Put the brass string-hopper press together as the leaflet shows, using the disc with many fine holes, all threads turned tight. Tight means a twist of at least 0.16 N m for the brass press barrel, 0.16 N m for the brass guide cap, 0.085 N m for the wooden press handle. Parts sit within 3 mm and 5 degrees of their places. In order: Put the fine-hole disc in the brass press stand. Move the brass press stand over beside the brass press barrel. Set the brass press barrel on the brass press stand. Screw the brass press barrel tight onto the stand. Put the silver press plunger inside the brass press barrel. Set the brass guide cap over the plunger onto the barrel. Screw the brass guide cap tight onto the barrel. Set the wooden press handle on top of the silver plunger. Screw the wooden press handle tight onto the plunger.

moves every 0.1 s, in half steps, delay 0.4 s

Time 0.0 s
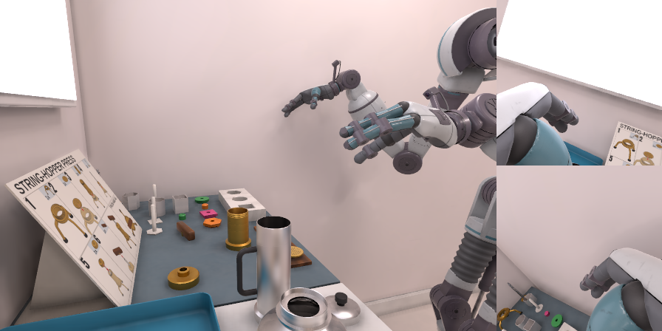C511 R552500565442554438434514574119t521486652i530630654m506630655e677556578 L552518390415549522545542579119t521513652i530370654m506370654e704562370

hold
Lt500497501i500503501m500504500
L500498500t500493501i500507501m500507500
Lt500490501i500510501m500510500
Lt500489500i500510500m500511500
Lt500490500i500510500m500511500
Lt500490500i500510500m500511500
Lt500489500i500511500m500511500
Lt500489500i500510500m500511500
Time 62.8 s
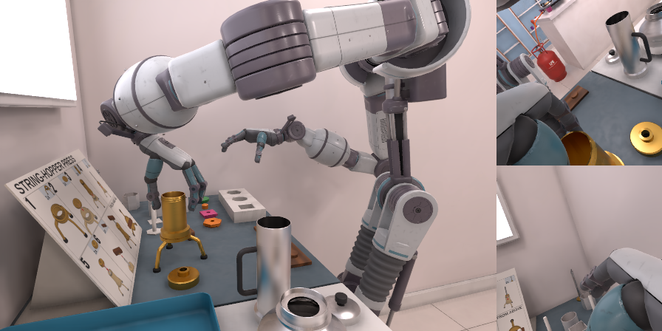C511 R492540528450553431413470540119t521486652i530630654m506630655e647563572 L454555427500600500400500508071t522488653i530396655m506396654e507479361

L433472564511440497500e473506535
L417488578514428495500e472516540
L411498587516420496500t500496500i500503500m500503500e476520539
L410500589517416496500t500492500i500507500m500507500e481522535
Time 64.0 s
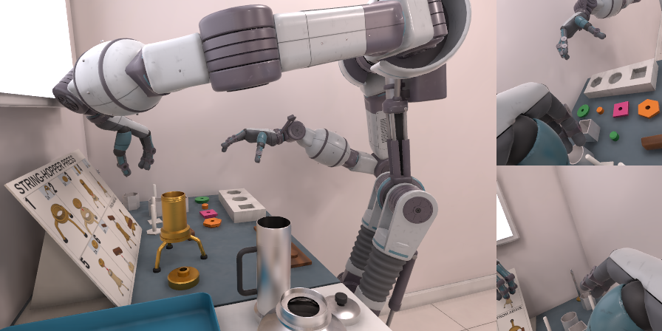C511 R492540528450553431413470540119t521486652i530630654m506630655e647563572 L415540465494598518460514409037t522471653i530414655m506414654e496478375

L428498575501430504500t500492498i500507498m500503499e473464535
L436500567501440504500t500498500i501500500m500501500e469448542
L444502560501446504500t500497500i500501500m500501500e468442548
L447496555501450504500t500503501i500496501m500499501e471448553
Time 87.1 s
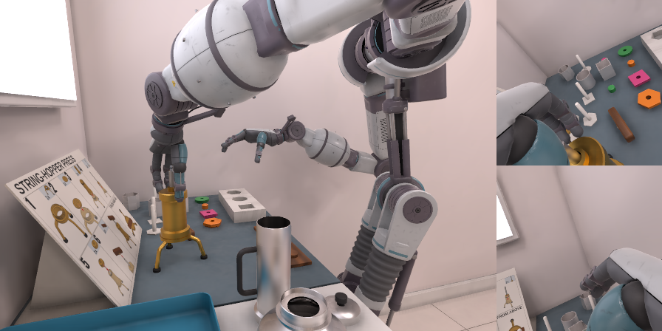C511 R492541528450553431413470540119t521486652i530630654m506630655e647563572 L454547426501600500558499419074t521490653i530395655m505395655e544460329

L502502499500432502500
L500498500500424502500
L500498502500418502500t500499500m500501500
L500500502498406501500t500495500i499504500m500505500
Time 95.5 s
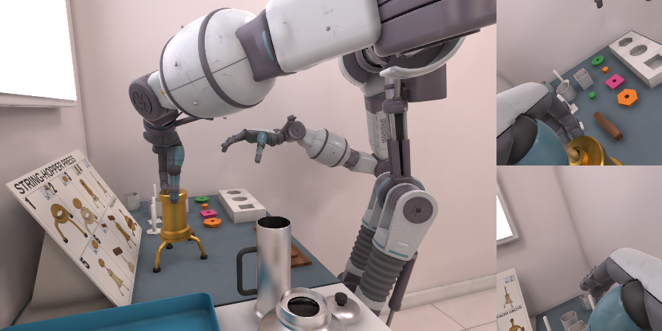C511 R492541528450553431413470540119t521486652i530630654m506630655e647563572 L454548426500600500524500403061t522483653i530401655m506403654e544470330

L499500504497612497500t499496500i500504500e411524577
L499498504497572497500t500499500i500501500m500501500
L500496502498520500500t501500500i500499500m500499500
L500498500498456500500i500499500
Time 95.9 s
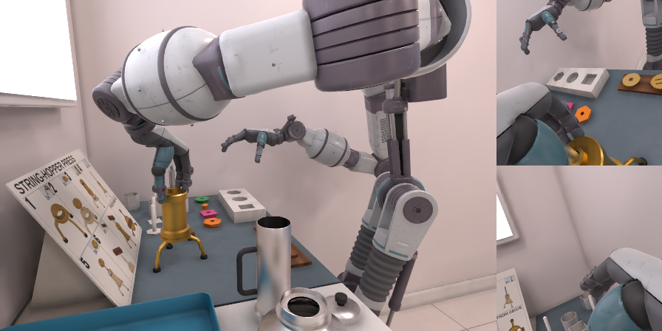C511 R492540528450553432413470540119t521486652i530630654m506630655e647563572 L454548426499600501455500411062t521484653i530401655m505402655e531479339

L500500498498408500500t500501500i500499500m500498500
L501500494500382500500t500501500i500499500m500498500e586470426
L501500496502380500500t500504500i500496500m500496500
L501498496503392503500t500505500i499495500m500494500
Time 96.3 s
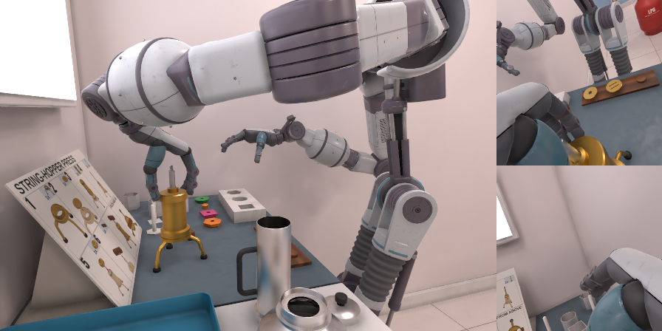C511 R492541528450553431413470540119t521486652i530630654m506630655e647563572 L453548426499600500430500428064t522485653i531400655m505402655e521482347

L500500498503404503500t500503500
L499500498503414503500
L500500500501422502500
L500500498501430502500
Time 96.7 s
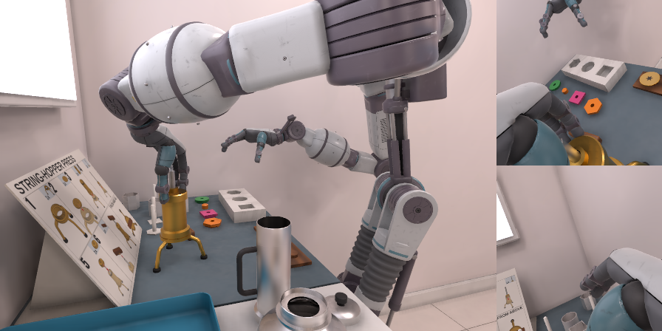C511 R492540528450553431413470540119t521486652i530630654m506630655e647563572 L454548425501600498501498400071t521488653i530396655m505398655e538476334

L500500500501434502500
L502502499501434502500
L502502500501434502500e518506492
L502500500500434502500e515524498
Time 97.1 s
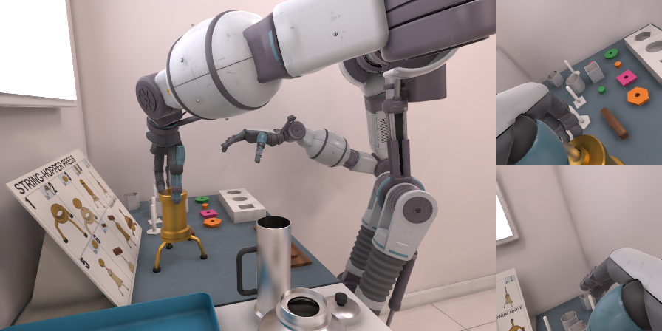C511 R492541528450553431413470540119t521486652i530630654m506630655e647563572 L454548425501600499553499415074t521489653i530394655m505395655e547471328

L502500500500432502500e507538504
L500498500500424502500
L500504500498418501500
L500500500498410501500t500497500i500501500m500503500
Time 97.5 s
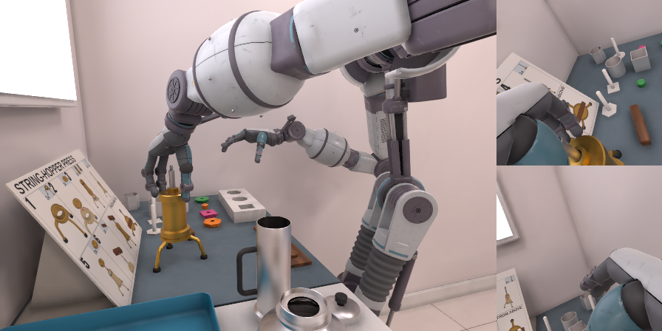C511 R492541528450553431413470540119t521486652i530630654m506630655e647563572 L454548425501600500585499447074t521489653i530394655m505395655e551472327

L501500502498396501500t500495500i500504500m500505500
L501502502498384501500t500495500
L501500502496380501500t500496500i500504500m500505500
L501498502496396499500t500501500i500504500m500505500e423584586
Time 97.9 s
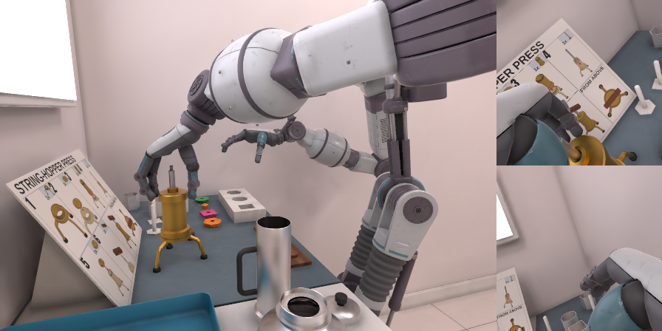C511 R492540528450553431413470540119t521486652i530630654m506630655e647563572 L454548425501600501600499500074t521489653i530394655m505396655e548481330

L501498502494438499500i500504500m500505500
Li500505500m500505500
L502500500t501496500i500502500m500501500
L502502499498516500500t501481498i500511498m501505498
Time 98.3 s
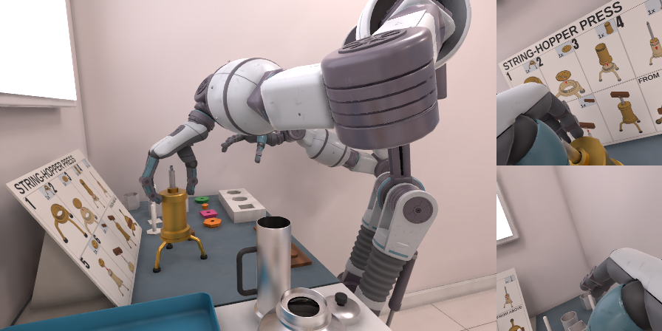C511 R492541528450553431413470540119t521486652i530630654m506630655e647563572 L454548425500600502572499570065t521486653i530399655m505402655e534498344

L500504500500556500500t502466494i500520496m501510497
L499504498500594500500t502461492i500525495m501513497
L499502496500612498500t503462492m500512497
L499502496502612499500t503460491i499526495m500515497
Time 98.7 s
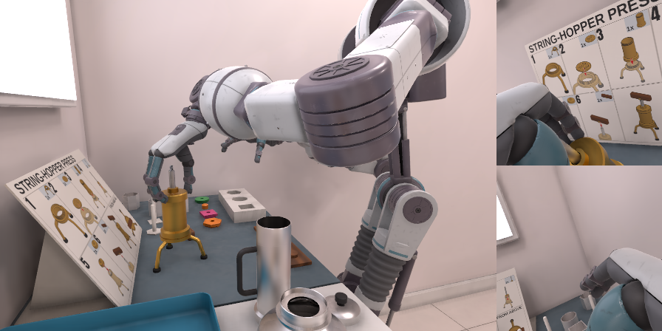C511 R492541528450553431413470540119t521486652i530630654m506630655e647563572 L454548425500600500567500574062t522485653i530402655m506404655e532500347

L499502498504604499500e561414443
L499502498504596501500
L499502498504586499500
L500502498502576499500
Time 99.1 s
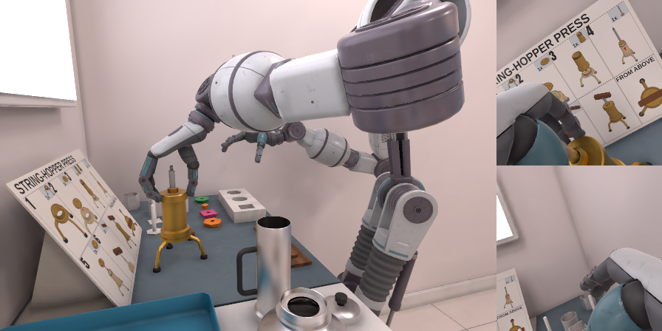C511 R492540528450553431413470540119t521486652i530630654m506630655e647563572 L454548425501600498599499515059t522484653i531403654m505406654e544486333

L500502498502570499500e506470491
L499502498502568499500
L499502498502568499500
L500504500502568499500
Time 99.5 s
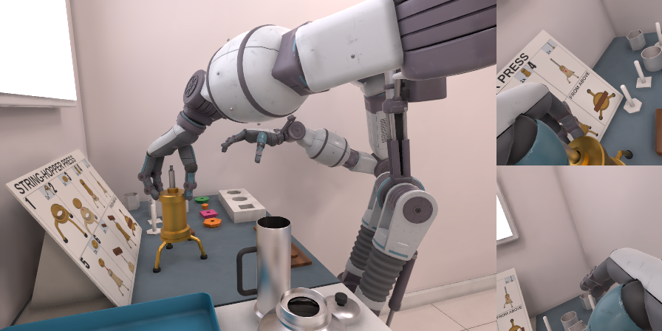C511 R492541528450553431413470540119t521486652i530630654m506630655e647563572 L454548425500600499590499456058t522483653i530403654m505406654e551475328

L500504500500570498500
L500504500500574498500
L500504500500578498500e454524528
L500506500500586498500
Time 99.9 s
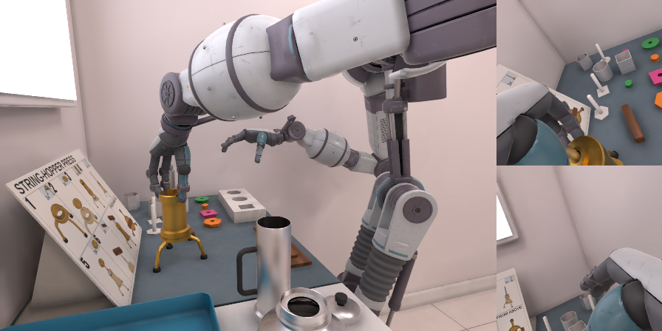C511 R492541528450553431413470540119t521486652i530630654m506630655e647563572 L454549426499600500560500420058t522483653i530403655m505406655e550473328

L500506500499598498500
L502508500499610498500e414544565
L502508500497614497500e408536574
L502506500497616497500e409530579
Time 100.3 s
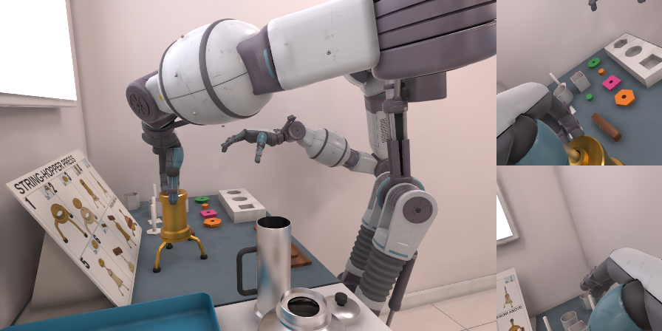C511 R492541528450553431413470540119t521486652i530630654m506630655e647563572 L454549426499600500512501401058t522483653i530402655m505406655e542478333

L502506500497616497500
L502506500497600497500t499461491
L502506500496560499500
L500506500t491461490i500527494m502511496
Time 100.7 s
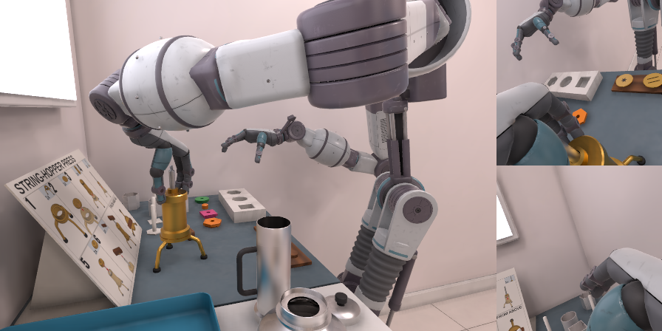C511 R492541528450553431413470540119t521486652i530630654m506630655e647563571 L454549426499600501448500414058t523483653i530402654m505407655e530484342

hold
Lt490461490
Lt492466493i501523496m502510498
L502504500t496486498i501510499m501504499
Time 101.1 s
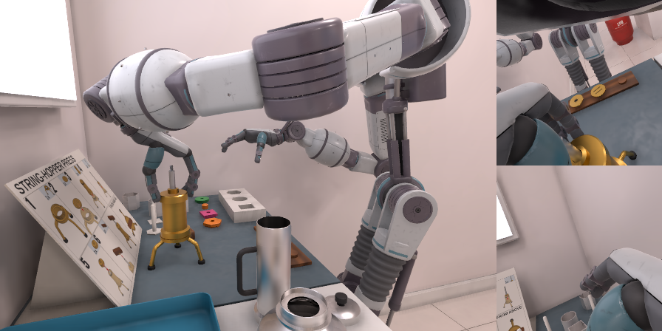C511 R492541528450553431413470540119t521486652i530630654m506630655e647563572 L454549426499600501412500453057t529483653i529402654m504408654e517487353

Lt501500500i500500501m500500501
L500502498500506500500t500501500i500499500m500499500
L500502498
Lt499500500i500499499m500499499
Lt499501500i500498500m500498500
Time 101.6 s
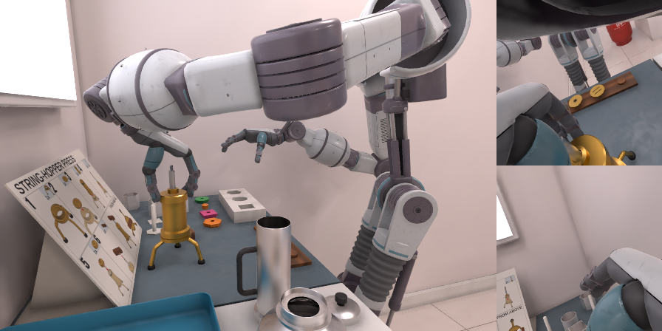C511 R492541528450553431413470540119t521486652i530630654m506630655e647563572 L454549426500600500412500452058t529484653i529402654m504408654e517487354

Lt498505500i500494500m500493500
Lt494507500i500491500m501486500
L500488500t494505500i500493500m502488500
L500470500t495502500i501498500m502494500
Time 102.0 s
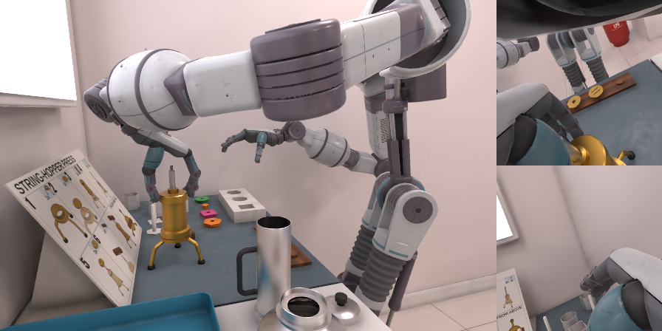C511 R492540528450553431413470540119t521486652i530630654m506630655e647563572 L454549426500600500411500454062t529486653i529400654m504406654e516487354

L500440500t497499500e495474495
L502414500i500502500e494464492
L502396500e491460494
L502392500i500501500e491462496
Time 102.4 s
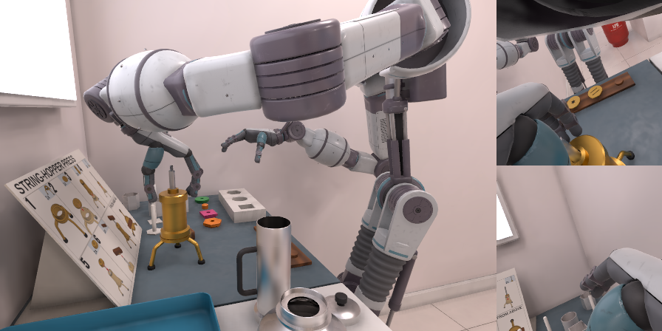C511 R492540528450553431413470540119t521486652i530630654m506630655e647563572 L454548426500600500411500455079t524492653i529391654m505393654e516487354

L500390500e489446495
L500388500500500498500e486438497
L500388502e486430497
L500394502500498498500i500501500m500501500e488438497
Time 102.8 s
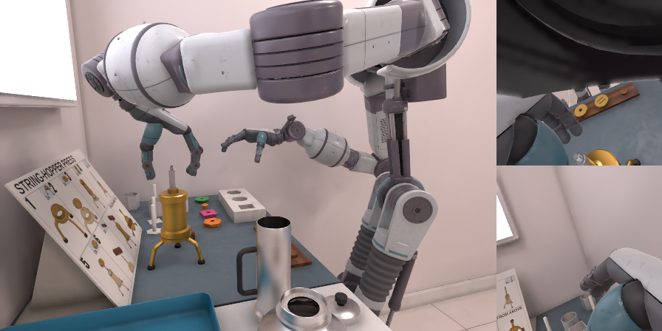C511 R492540528450553431413470540119t521486652i530630654m506630655e647563572 L454531426499600500411499455077t522491653i529393654m506393654e515479352

L501414504500488498500t500496500i500505500m500504500e497456495
L502444509500474500500t500492500i500508500m500508500
L504492516500452500500t500489500i500511500m500510500
L505532520500432500500t500489500i500511500m500511500
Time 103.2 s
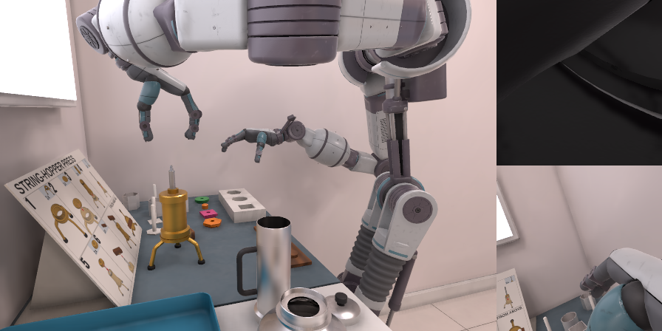C511 R492541528450553431413470540119t521486652i530630654m506630655e647563572 L454508426500600500411500455077t522491653i530393654m506393654e513466351

L506560524500418498500t500490500i500511500m500511500
L506564526502414500500t500491500i500505500m500510500e567508446
L506568526504412501500t500493500i500505500m500505500e571502445
L506568526503412503500t500497500i500503500m500503500e573500448
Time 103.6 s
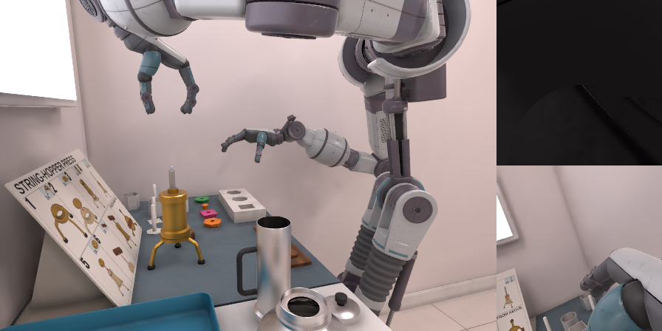C511 R492541528450553431413470540119t521486652i530630654m506630655e647563572 L454500429500600499424499435059t522482653i530403655m506402654e517464347

L508570527501412502500t499500500i500501500e569500453
L508568527501414502500t500493498i500505499m500504499
L508564525503418503500t500498500i500501500m500501500
L507562522503426503500t500494499i500504500m500501500
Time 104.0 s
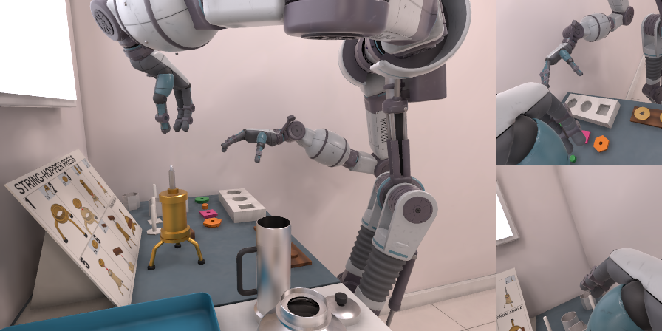C511 R492540528450553431413470540119t521486652i530630654m506630655e647563572 L456512434501600499473499404039t522472653i530412655m506413654e530465337

L507558520501430502500t500502501i500499501m500499501
L507556520501432502500i500499500
L509556521499434504500m500499500
L507556520499434504500e501532504
